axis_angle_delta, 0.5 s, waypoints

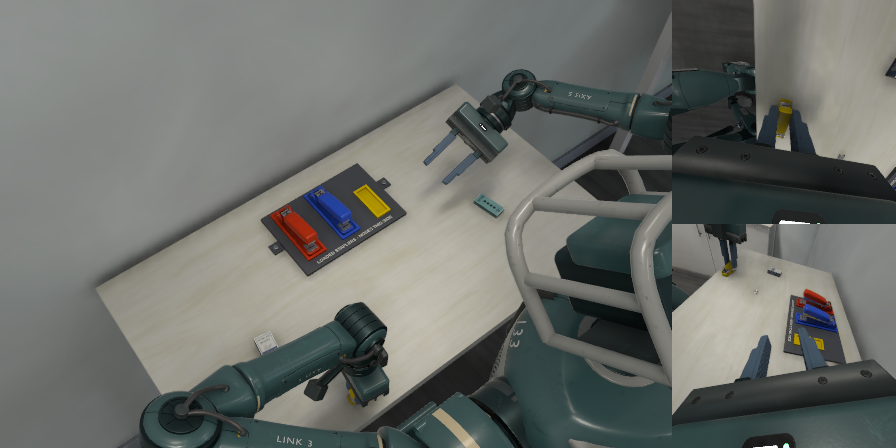R 505 -177 118, -2 91 -41, 89 20 40, 39. L 280 184 31, -1 1 -100, 99 -13 -1, 17. Base. Camera -68 467 1124, 47 -34 -81, -59 -81 -1

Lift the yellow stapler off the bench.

right position: 1.9 2.5 0.9; rotation: 0.66 0.72 -0.21 34.6
left position: 0.0 0.0 0.0; gripper: 1.4
base: 0.0 0.0 0.0
